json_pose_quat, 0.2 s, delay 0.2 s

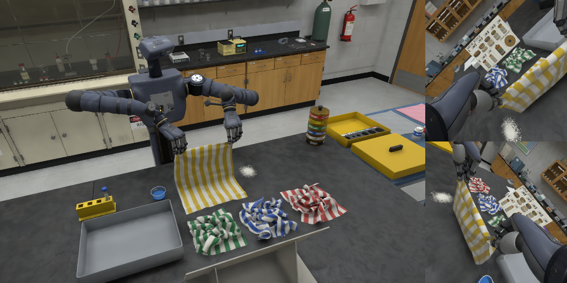R 526 -33 222, 12 6 -99, 85 52 13, 0, tips 15 42 124, 21 59 125, 3 52 127, -13 48 122, -27 50 109. L 554 203 218, 13 -4 -99, -95 27 -14, 0, tips 15 -39 126, 20 -54 126, 3 -50 127, -12 -47 122, -28 -49 109. Base. Camera 1549 -281 899, -79 31 -52, 40 92 -5
{"right": {"position": [0.526, -0.033, 0.222], "rotation": [0.036, 0.489, 0.870, 0.057], "gripper": 0.000, "thumb": [0.015, 0.042, 0.124], "index": [0.021, 0.059, 0.125], "middle": [0.003, 0.052, 0.127], "ring": [-0.013, 0.048, 0.122], "little": [-0.027, 0.050, 0.109]}, "left": {"position": [0.554, 0.203, 0.218], "rotation": [0.040, -0.603, 0.795, -0.055], "gripper": 0.000, "thumb": [0.015, -0.039, 0.126], "index": [0.020, -0.054, 0.126], "middle": [0.003, -0.050, 0.127], "ring": [-0.012, -0.047, 0.122], "little": [-0.028, -0.049, 0.109]}, "base": [0.000, 0.000, 0.000]}

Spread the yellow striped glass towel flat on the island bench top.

{"right": {"position": [0.485, -0.029, 0.182], "rotation": [0.020, 0.483, 0.875, 0.032], "thumb": [0.017, 0.063, 0.114], "index": [0.020, 0.049, 0.121], "middle": [0.005, 0.041, 0.122]}, "left": {"position": [0.514, 0.207, 0.179], "rotation": [0.025, -0.604, 0.796, -0.029], "thumb": [0.018, -0.066, 0.115], "index": [0.020, -0.039, 0.120], "middle": [0.005, -0.041, 0.122], "little": [-0.028, -0.050, 0.109]}}
